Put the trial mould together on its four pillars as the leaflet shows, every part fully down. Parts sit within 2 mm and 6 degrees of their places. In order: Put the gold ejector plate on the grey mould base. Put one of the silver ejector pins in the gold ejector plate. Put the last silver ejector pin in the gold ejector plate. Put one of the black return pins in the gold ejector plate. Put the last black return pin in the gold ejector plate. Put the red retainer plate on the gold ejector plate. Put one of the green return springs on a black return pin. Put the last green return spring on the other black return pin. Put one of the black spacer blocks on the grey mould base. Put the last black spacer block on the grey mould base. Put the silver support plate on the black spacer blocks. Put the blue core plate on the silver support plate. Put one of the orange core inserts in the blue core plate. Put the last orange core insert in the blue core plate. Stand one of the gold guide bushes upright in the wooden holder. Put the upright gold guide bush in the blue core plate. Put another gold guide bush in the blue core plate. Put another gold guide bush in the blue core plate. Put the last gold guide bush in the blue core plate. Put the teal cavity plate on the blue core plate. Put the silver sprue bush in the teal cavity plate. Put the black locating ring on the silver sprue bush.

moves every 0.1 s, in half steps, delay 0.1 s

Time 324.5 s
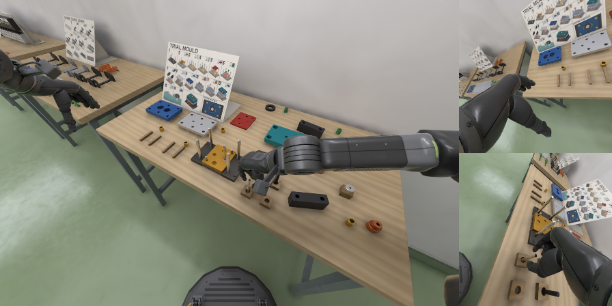C548 R517613322500600501431500572013t515527625i516566626m506543574r490540566l478539560e612552293 L392576357500600500500500400096t515512623i521394624m504394625r487393622l472396602e369553262 E500546

hold
Rt500506500i500495500
hold
Rt500506500i500494500
Rt500506500i501494500
Rt500505500i501494500
Rt500505500i501494500
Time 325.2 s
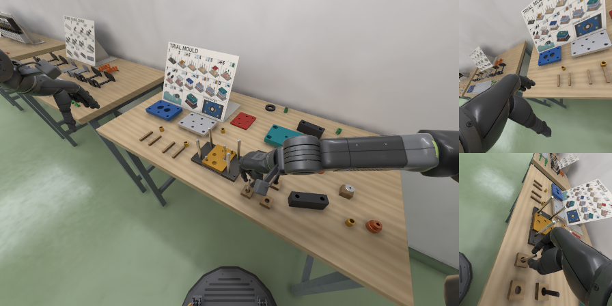C548 R517613322500600501431500572002t515534625i516559626m506543574r490540566l478539560e612552293 L392576357500600500500500400096t515512623i521394624m504394625r487393622l472396602e369553262 E500546

Rt499506500i500494500
Rt500504498i500496498
Rt501508496i501492496m501500498r500500498l501501498
Rt502512495i502488495m501500497r500500497
Rm500500497r500500497l501500497
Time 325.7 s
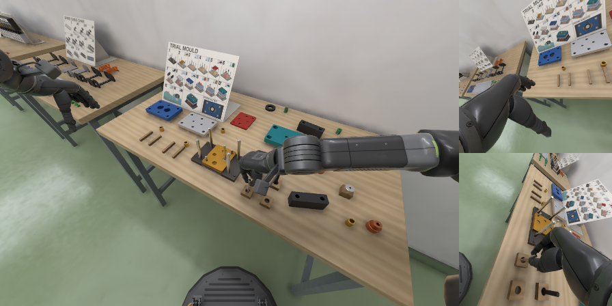C548 R517613322500600501431500572000t515537624i516556626m506543573r490540566l479539559e612552293 L392576357500600500500500400096t515512623i521394624m504394625r487393622l472396602e369553262 E500546

Rm500500497r500500497l501500497
Rt501507498i501492497m500500497r500500497
Rt501504499i501495499m500500497r500500497l500500498
Rm500500497r500501497l500500498
R504496500r500501498l500501498
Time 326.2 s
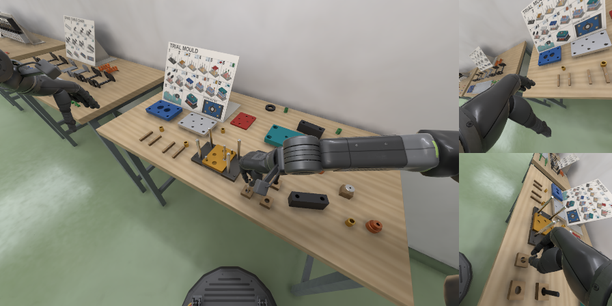C548 R517613322500600501431500572000t515537624i516555626m506544568r490540561l479539555e612552293 L392576357500600500500500400096t515512623i521394624m504394625r487393622l472396602e369553262 E500546

R504488500i501495498
R502476498
R502448496
R502422498e504452494
R500396500e500436492 Le500504500
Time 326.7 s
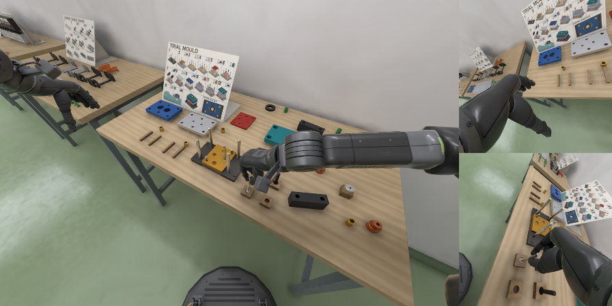C548 R518609322500600501431500572000t516537624i517555626m506544567r490541559l479540553e612550292 L392576357500600500500500400096t515512623i521394624m504394625r487393622l472396602e369553262 E500546

R496386504e494434494
R485388521e482440505
R470400541e463450522
R453428566e442466541
R440452583e428478551
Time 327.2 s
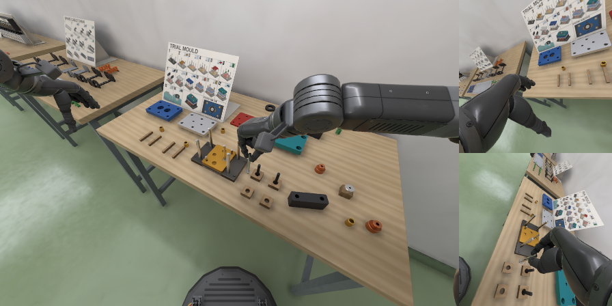C548 R514583326500600501431500572000t516537624i517555626m506544567r490541559l479540553e609535293 L392576357500600500500500400096t515512623i521394624m504394625r487393622l472396602e369553263 E500546

R434476593e420488554
R434490593t500507498i501494498r500501500e420496550
R436502591t500508498i501493498m500501499r500501499e416506548
R440510587t500509497i501492497m500501498l500501499e420512542
R449530572t500510497i501490496m500501498r499501498
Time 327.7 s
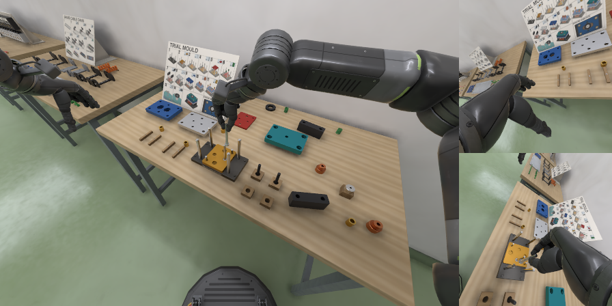C548 R498577347501600500431500572000t515537624i517555626m506544566r490541559l479540553e590532304 L392576357500600500500500400096t515512623i521394624m504394625r487393622l472396602e370553262 E500546

R461550558t501510497i501489496m500500498l500501498
R474564539t502511496i502489496m500500498r500501498
R487568523
R496566510t501511496r500501499
R502564502t501507498i501493497e498528504
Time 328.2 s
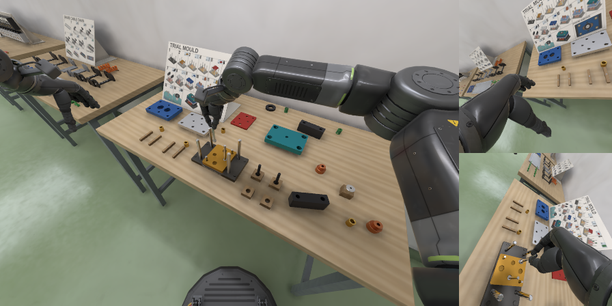C548 R488589360501600500431500572000t515538624i517555625m506545563r490543556l478542551e577540310 L393576357500600500500500400096t515512623i521394624m504394625r487393622l472396602e370553262 E500546

R502560498t500504499i500495498m500500501
R502552498m500500502r500499502l500499501
R502538498m500499503l500499502
R502522498i501495499r500499502
R502508498
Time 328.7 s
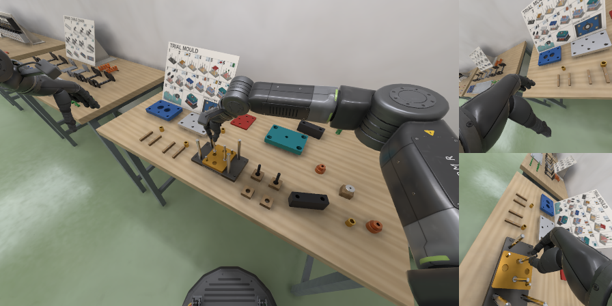C548 R488603361500600500431500572000t515537624i516555625m507544565r490542558l478541552e577547311 L393576357500600500500500400096t515512623i521394624m504394625r487393622l472396602e370553262 E500546

hold
R502498498
hold
hold
hold
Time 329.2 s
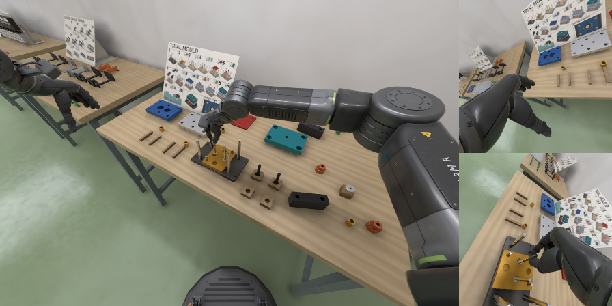C548 R488604361500600501431500572000t515537624i517555626m507544566r490542558l478541553e577547311 L393576357500600500500500400096t515512623i521394624m504394625r487393622l472396602e370553262 E500546

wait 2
R502498496502498502500
R502498496504498502500
R500500496506500504500
R500500496508500504500
R502506496
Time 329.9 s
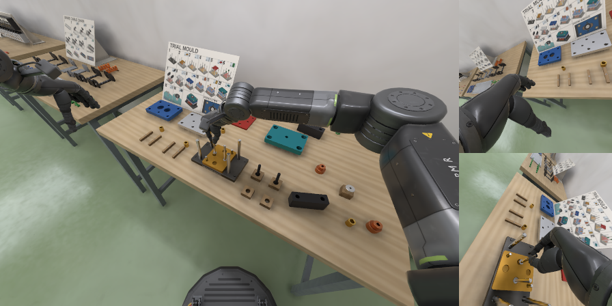C548 R487604360499600503430496572000t515537624i517555626m507544566r490542559l478541553e578548311 L393576357500600500500500400096t515512623i521394624m504394625r487393622l472396602e370553262 E500546

R502510496
R502514496
R500512498
R502508498
hold
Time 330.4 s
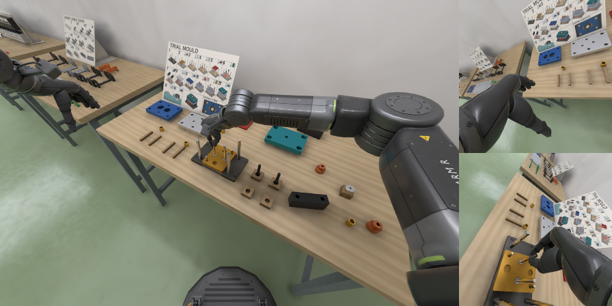C548 R487607360498600505430495572000t515537624i517555626m507544566r490542559l478541553e578550311 L393576357500600500500500400096t515512623i521394624m504394625r487393622l472396602e370553262 E500546

hold
R502498498
Rt502505499m500500501r500500501l501500501
hold
hold
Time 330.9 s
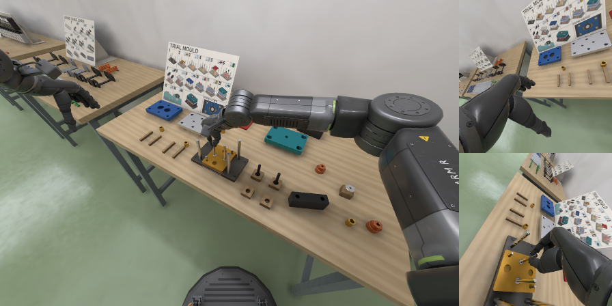C548 R487608360498600505430495572000t515537624i517555626m507544566r490542559l478541553e578550311 L393576357500600500500500400096t515512623i521394624m504394625r487393622l472396602e370553262 E500546

Rt500502499i500497499
Rt499500500i500499500m500500499r500500499l500500499
Rt500499500i500501500
Rt500499500i500502500
Rt500498500i500503500
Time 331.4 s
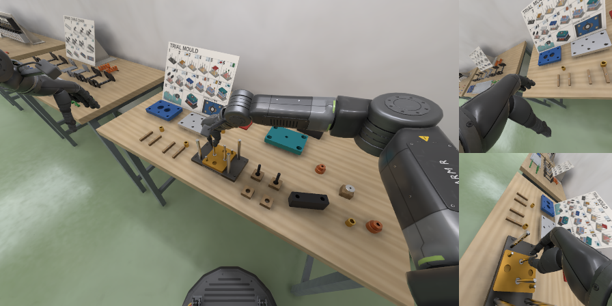C548 R487608360498600505430495572000t515536625i516556626m507544566r490542559l478541553e578550311 L393576357500600500500500400096t515512623i521394624m504394625r487393622l472396602e370553262 E500546

Rt500497500i500503500
Rt500493500i499508500m500500502r500500502l500500502
Rm500498504r500498503
Rt500496500m500498504r500497504l501498503
Rm500499504r500498503l501498503
